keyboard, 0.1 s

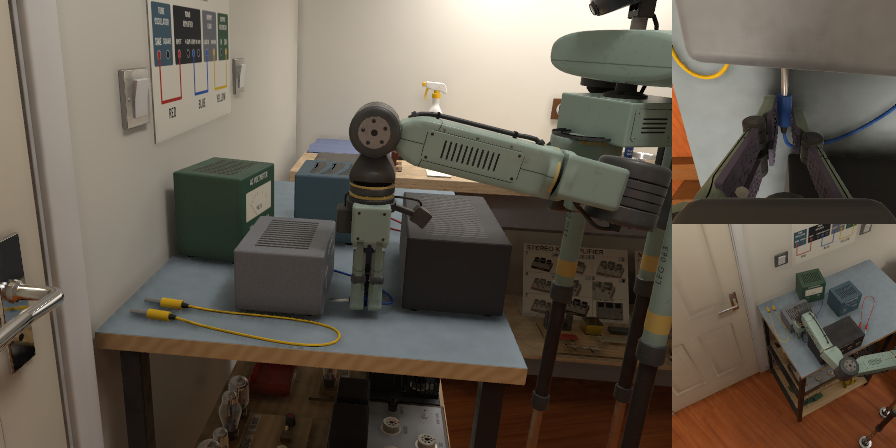R 58 356 757, 0 100 0, 3 0 100, 13. Base. Camera 386, 1 31 95, 100 -4 0

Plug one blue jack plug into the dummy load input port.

> d2 r6 w1 e1 x13
